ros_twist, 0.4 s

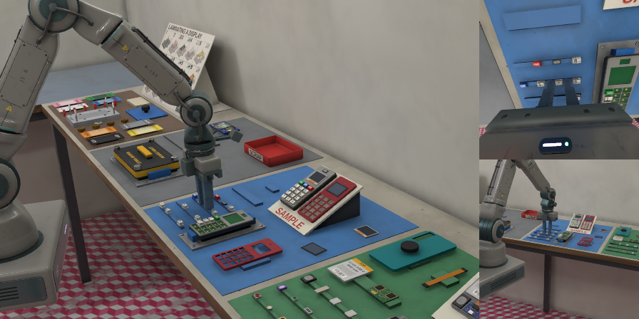R 510 22 27, 0 0 -100, 30 -95 0, 21. Base. Camera 404 -1283 631, 13 92 -36, 98 -17 -7

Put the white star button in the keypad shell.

twist: {linear: {x: -0.001, y: 0.000, z: -0.009}, angular: {x: 0.00, y: 0.00, z: 0.00}}
gripper: {position: 0.021}
cmd_vel: {linear: {x: 0.000, y: 0.000}, angular: {z: 0.000}}
